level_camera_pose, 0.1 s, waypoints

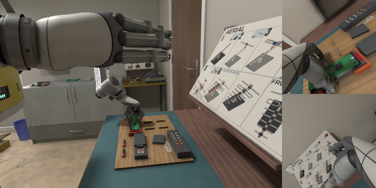R -14 -15 306, 49 14 86, 87 -1 -49, 104, tips 9 -10 133, 25 112 135, 7 113 135, -11 113 131. L -60 366 824, 0 100 -1, -100 -1 -8, 17, tips 16 -29 123, 17 -74 124, 7 -49 68, -11 -47 61. Base. Camera 410, -2 25 97, 100 6 0
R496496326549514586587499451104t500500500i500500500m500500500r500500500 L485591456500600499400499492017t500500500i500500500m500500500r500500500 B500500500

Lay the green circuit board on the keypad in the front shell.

R497496327549514586587498451104 L485593456500600499400500491002t501492497i502508497m500500501r500500501 B500499500
